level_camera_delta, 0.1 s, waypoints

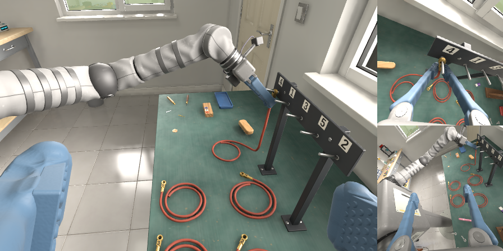R 15 80 50, -23 53 82, 95 28 9, 124. L 245 327 569, 72 68 -13, 9 -28 -96, 8. Camera 1373, -1 59 81, 100 1 0

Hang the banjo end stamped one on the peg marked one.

R500500500 L491496500501497508492
